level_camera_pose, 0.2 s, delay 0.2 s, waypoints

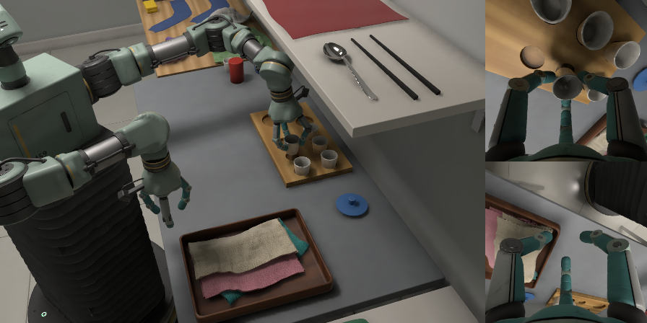R -222 785 749, 0 100 0, -17 0 99, 50, tips 0 -33 147, 29 16 146, -29 17 146. L 89 828 1050, 16 99 -5, 95 -16 -26, 39, tips 0 29 147, 24 -14 146, -23 -13 147. Base. Camera 899, -4 65 76, 100 6 0
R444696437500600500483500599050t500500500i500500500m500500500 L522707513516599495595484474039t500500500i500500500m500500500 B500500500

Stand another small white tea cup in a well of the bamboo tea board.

R444696437500600500483500599051 L523707512515599495595484474024t500496499i495502499m505504498
